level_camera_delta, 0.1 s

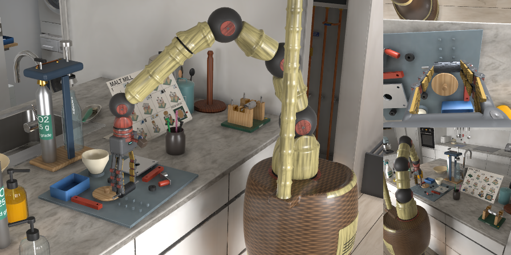R -223 900 1790, 0 100 0, -50 0 -86, 69. Base. Camera 990, 0 36 93, 100 0 0

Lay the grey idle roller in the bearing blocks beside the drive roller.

R498496500500500500492 B500500500
